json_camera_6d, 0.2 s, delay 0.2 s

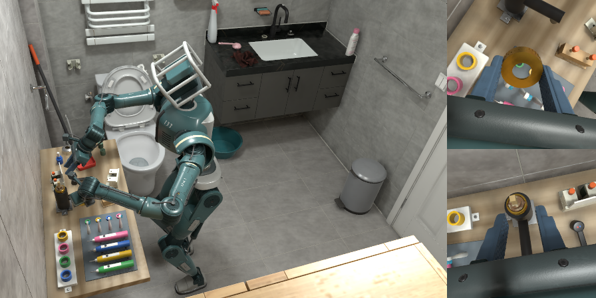R -657 83 1785, -64 70 31, -36 -64 68, 36. L -563 204 1690, -41 33 85, 77 -38 52, 46. Base. Camera 1492, 9 -75 -65
{"right": {"position": [-0.657, 0.083, 1.785], "rotation": [-0.675, -0.324, -0.663, -0.361, -0.639, 0.679], "gripper": 0.036}, "left": {"position": [-0.563, 0.204, 1.690], "rotation": [-0.497, -0.863, 0.093, 0.765, -0.385, 0.516], "gripper": 0.046}, "base": [0.000, 0.000, 0.000]}

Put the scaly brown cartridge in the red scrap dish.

{"right": {"position": [-0.663, 0.100, 1.778], "rotation": [-0.681, -0.344, -0.646, -0.334, -0.639, 0.693], "gripper": 0.036}, "left": {"position": [-0.549, 0.213, 1.682], "rotation": [-0.449, -0.892, 0.054, 0.782, -0.363, 0.507], "gripper": 0.037}, "base": [0.000, 0.000, 0.000]}
